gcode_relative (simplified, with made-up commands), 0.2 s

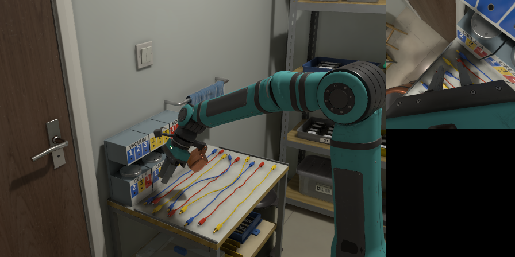R 694 162 115, 15 48 -87, 96 -29 1, 32. Base. Camera -283 763 769, 74 -55 -39, -61 -79 -2

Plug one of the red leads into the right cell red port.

G91 G1 X0.4 Y-0.5 Z-14.2 A0.6 B-0.1 C-2.2 S31.7
